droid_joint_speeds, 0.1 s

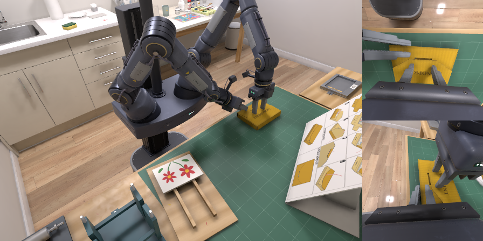R joints -33 50 12 114 -20 -15 142, 373 212 35, 25 75 -61, 95 -8 29, 13. L joints 9 20 7 113 -32 44 15, 426 254 38, 11 -1 -99, 7 100 0, 46. Torso joints 416. Base. Camera 798 -456 637, -60 44 -67, 62 79 -4

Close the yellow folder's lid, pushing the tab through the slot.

[-0.03, 0.02, -0.03, 0.02, 0.03, -0.05, -0.01, 0.89, -0.09, 0.00, 0.05, -0.26, 0.10, 0.38, -0.04, 0.59, 0.001, 0.000, 0.000, 0.00]
